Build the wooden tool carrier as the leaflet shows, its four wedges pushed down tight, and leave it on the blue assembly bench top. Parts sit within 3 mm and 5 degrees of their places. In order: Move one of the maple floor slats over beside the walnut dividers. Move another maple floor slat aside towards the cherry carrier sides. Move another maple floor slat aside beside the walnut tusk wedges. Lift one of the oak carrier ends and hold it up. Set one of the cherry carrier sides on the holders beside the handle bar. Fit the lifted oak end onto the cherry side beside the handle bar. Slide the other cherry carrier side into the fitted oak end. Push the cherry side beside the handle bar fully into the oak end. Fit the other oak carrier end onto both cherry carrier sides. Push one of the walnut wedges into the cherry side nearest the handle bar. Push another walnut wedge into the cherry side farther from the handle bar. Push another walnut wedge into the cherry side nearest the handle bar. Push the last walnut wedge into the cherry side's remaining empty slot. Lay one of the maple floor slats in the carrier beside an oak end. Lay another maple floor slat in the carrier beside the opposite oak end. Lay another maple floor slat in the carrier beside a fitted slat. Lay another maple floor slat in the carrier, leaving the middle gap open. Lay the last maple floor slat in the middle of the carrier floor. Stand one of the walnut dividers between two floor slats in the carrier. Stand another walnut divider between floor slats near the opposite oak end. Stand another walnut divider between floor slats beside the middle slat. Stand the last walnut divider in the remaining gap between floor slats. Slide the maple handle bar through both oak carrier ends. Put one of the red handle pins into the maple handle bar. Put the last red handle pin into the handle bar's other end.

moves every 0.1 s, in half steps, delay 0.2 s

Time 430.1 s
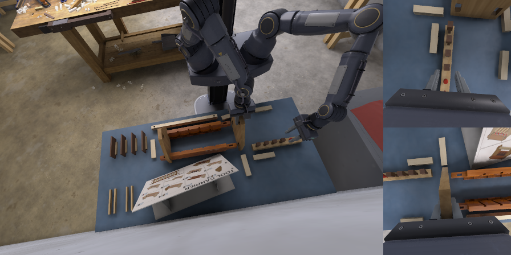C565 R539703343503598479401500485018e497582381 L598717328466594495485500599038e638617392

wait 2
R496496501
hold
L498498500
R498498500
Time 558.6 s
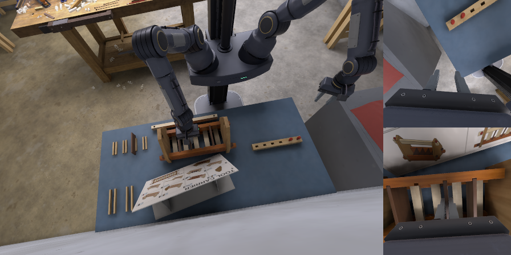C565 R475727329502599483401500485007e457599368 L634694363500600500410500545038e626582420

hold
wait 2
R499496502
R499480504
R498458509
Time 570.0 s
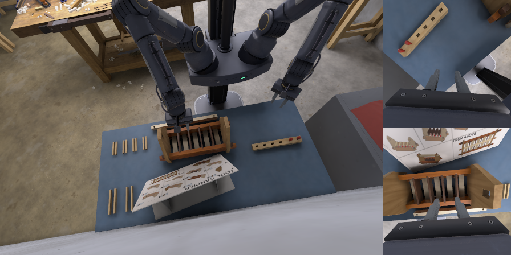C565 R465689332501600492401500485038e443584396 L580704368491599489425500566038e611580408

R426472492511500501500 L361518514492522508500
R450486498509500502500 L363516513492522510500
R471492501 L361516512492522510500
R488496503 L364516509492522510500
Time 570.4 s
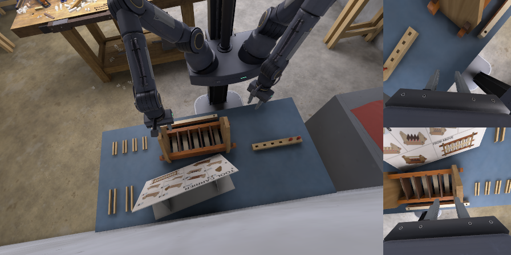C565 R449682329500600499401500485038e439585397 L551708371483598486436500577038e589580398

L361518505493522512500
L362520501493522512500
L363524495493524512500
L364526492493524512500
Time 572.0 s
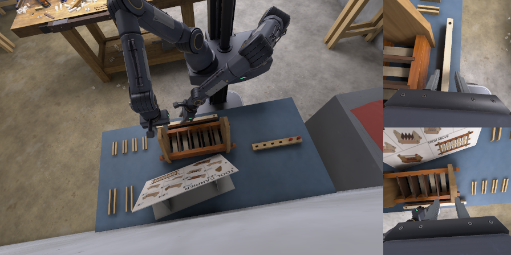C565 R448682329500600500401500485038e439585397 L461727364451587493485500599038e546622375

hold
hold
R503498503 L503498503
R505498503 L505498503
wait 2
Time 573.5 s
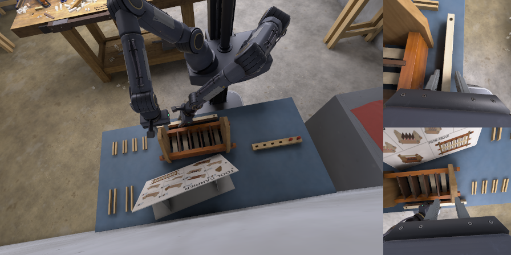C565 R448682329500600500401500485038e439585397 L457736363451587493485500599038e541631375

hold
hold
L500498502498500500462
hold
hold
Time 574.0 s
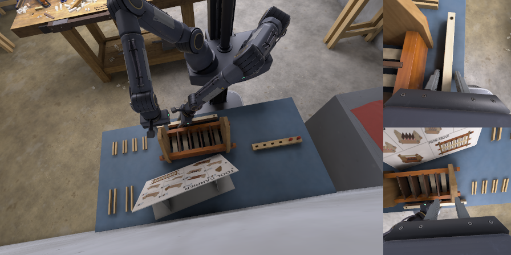C565 R448682329500600500401500485038e439585397 L456737363451587493485500599038e541631375

L502498501
hold
hold
R504498501500498500500 L502494501
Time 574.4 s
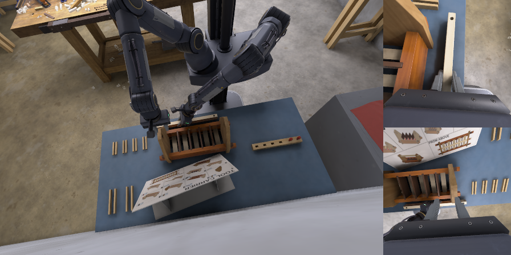C565 R448682329500600500401500485038e439585397 L456737363450587492485500599020e540631375

R519494495500486500500 L505478503
R539492490500472500500 L513458503
R562488483500456500500 L547444505
R581486478500442500500 L584440508
R591488477500434500500 L612440510
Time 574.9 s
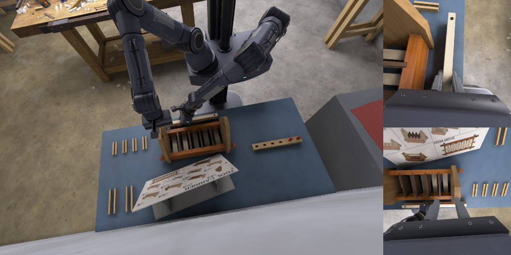C565 R453681327500600500404500472038e440586395 L458732363450586492485500599020e544624375

R594492481500434500500 L618442512
R590500490500434500500 L620444511
R590506498498434500500e511522460 L622442511
R587512511498434500500 L622442509
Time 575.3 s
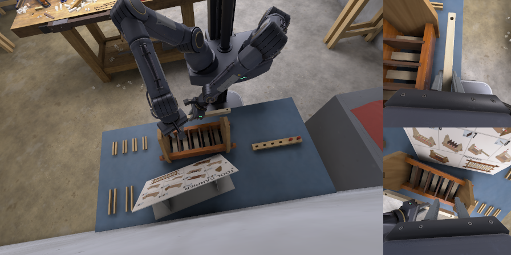C565 R469679323500600501422500437038e442588389 L477721364450586492485500599020e556610376

R582516523500434498500 L622442509
R577518537500434498500 L624442509
R571520546500434500500 L624442509
R563520548500440500500 L619444506
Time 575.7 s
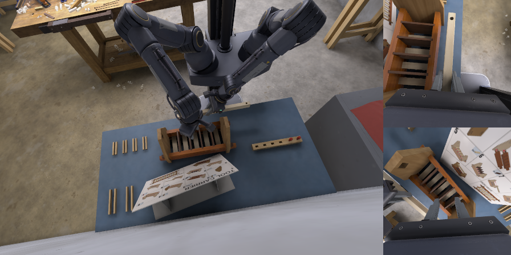C565 R488682325500600500466500406038e445592381 L505708366450586492485501599020e588597380

R555518546500446500500 L618444504
R540514537500460500500 L622442503e657514577
R525508527500474500500 L624446500
R512504514500488500500 L626454494
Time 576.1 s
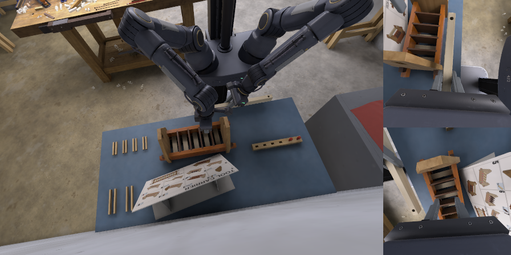C565 R501686334500600500507500400038e447592379 L529697366451587492485501599020e619596392

L626466485
L628480475
L627496464
L618516454
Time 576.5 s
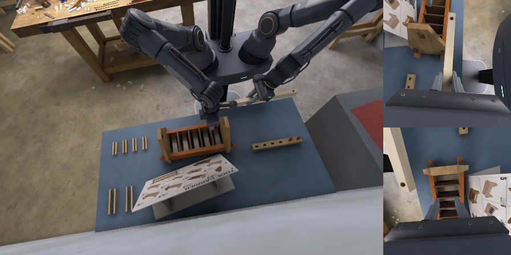C565 R503687336500600500515500401038e448593378 L552689365451587492485501599020e637599407

L602530448
L564538443
L518536446e505548455
R499498502 L467524457
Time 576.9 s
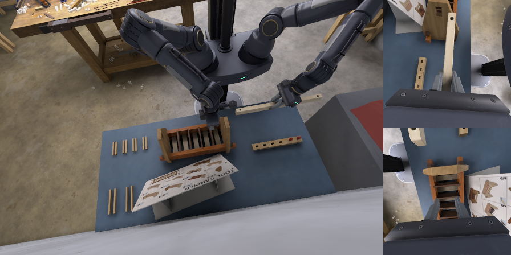C565 R503687336500600500515500401038e448593378 L578692354450586493485500599020e650610415

L438510472
L436500485
L457498492
L479498499
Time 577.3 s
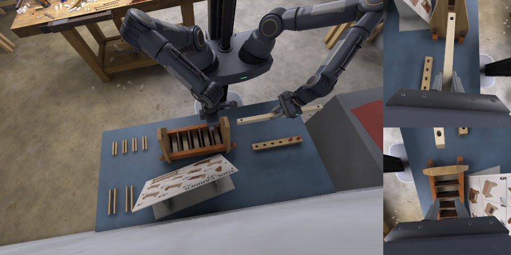C565 R503687336500600500514500401038e448593378 L573697347450587493485500599020e647613406

hold
L499498502
hold
hold
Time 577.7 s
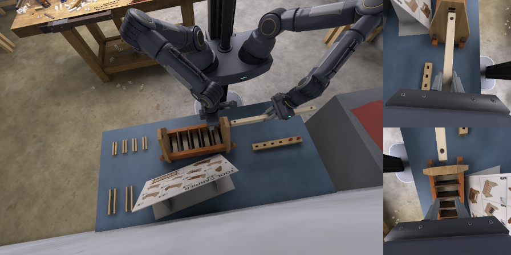C565 R503687336500600500514500401038e448593379 L567697346451587492485500599020e644613402

hold
L499498502
R499500502
hold
L499498502
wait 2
L490498500502500500500
L479498497
R498498500 L472498497
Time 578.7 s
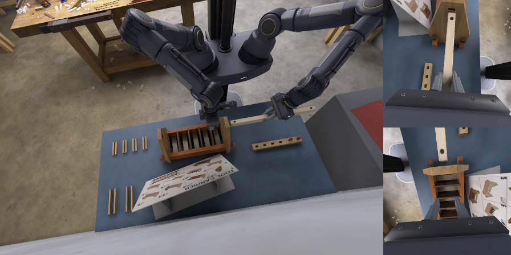C565 R503687336500600500514500401038e448593378 L567697346450587492485500599020e644613402

L470498497
L460498497
L447498495
L434498490
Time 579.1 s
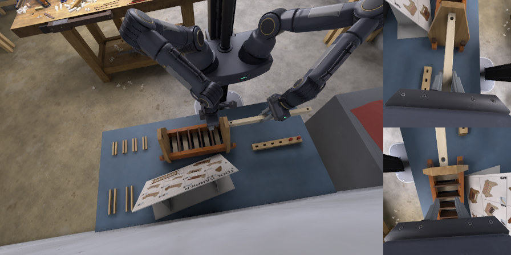C565 R503687336500600500514500401038e448593379 L561697345450587493485499599020e640612397

L421498489
L417498490e448508449
L415498490e447508451
L419498489e443506454
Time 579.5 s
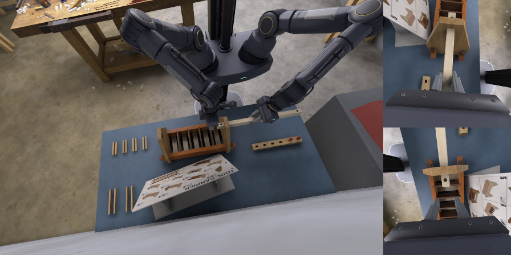C565 R503687336500600500514500401038e448593379 L546697342451587493485499599020e630612388

L425498490e443502461
L443498494e456502472
L462500497e471502482
L485500499e488500493
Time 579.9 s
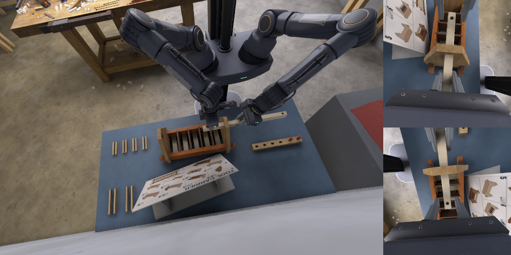C565 R503687336500600500514500401038e448593379 L532697340451587493485499599020e622613381

Le495500497
hold
hold
R499514502
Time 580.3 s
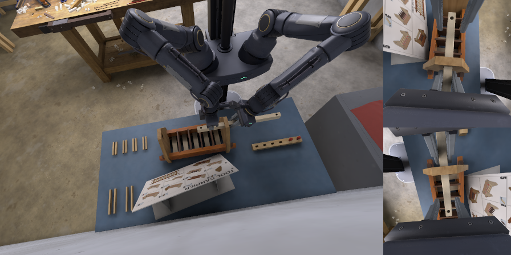C565 R503687336500600500514500401038e448593379 L527697339450586493485500599020e618612379

R499530502
R499542502e494526477
R498544500500498498500e496528476
R498536500e498520482
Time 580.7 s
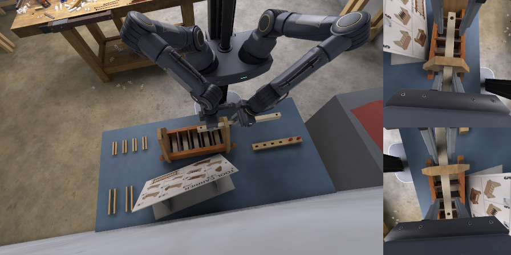C565 R503693336500600500515500401038e447595376 L527697339450586493485500599020e618612379

R499524502 L500500502500500500500
R499512502
R500504502
hold
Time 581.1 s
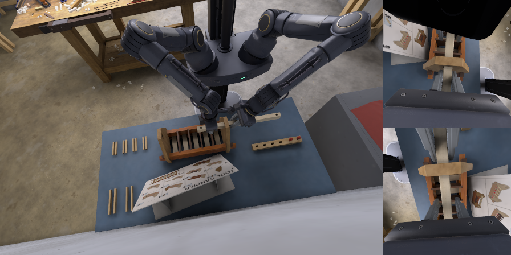C565 R502698336500600500515500401038e447598373 L527697339450586493485499599020e618613379

hold
R500498502500500500462
hold
hold
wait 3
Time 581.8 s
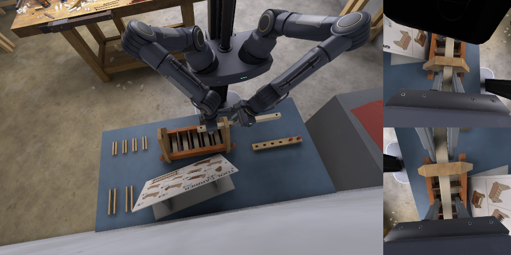C565 R502699336501600500515500401036e447598373 L527697339450586493485499599020e618613379

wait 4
L499500502500500500518
hold
hold
hold
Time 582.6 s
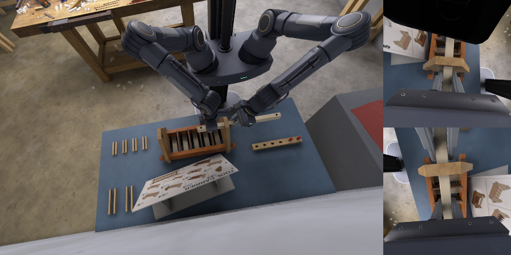C565 R502699336500600500515500401020e447598373 L527697339450586493485500599020e618613379

L500498502
hold
L507488502
L517472504
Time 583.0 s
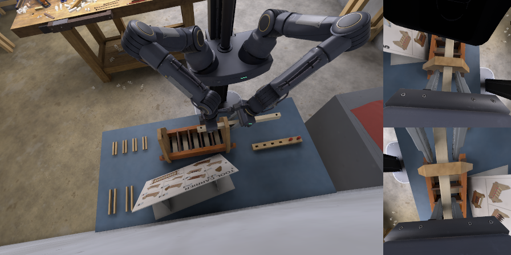C565 R502699336500600500515500401020e447598373 L527697339450586493485499599038e618613379

R488498501 L535452508501500498500
R467498498 L556438511502500493500
R440500492 L573434513501500487500
R419500489 L578446516502500483500
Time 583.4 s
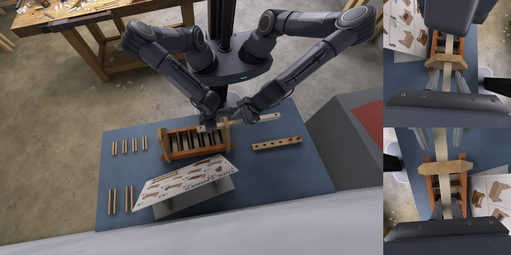C565 R501699336500600500515500401020e447598374 L532691340451587494485499599038e620610382

R404498487 L569462514502500483500
R398498486e455502536 L549474508503502487500
R402498485 L528486505
R404500487 L511494503501500498500
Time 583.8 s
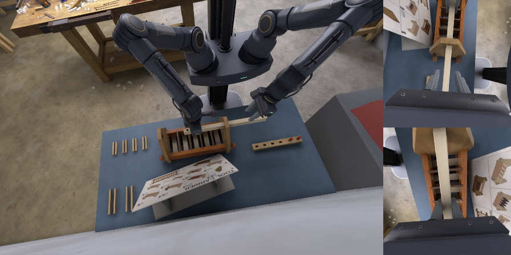C565 R483698333501600500515500401020e439597380 L547681342461592494485500599038e626601393

R421498489
R445498493
R470498497
R490498500
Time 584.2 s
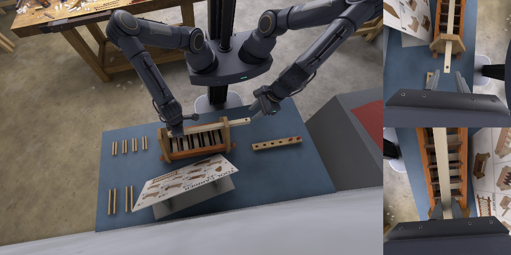C565 R464699330501600500515500401020e431598388 L549679343462593495485499599038e627599394

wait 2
R500498502
R499498502
R490498500
R479498497500500500500
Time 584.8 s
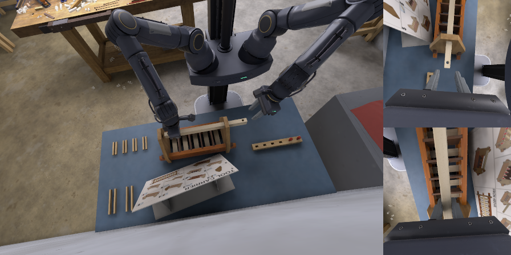C565 R463699330501600500515500401020e431598388 L549680343462593495485499599038e627599394

R470498497
R466498496
R457498494
R453498495
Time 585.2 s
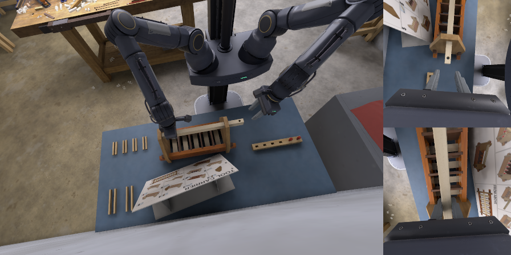C565 R458699329501600500515500401020e430598389 L549680343462593495485499599038e627599394

R458498496
R470498497
R485498499
hold
